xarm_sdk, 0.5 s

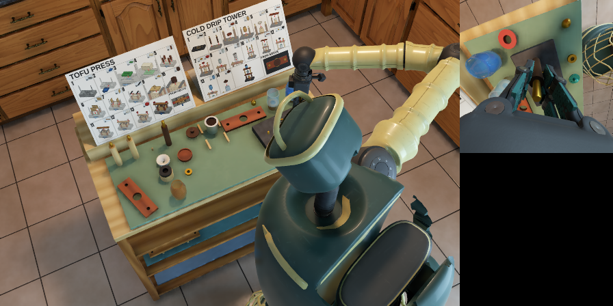R 517 -519 148, 0 2 -100, -58 81 1, 20. Base. Camera -193 465 1627, 42 -36 -83, -71 -70 -6
arm.set_servo_cartesian([517.4, -519.3, 148.4, 179.2, 0.4, -144.2])
arm.set_gripper_position(154)
base.move(0.0, 0.0, 0.0)

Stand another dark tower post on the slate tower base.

arm.set_servo_cartesian([516.5, -518.9, 152.4, 179.1, 0.4, -145.2])
arm.set_gripper_position(254)
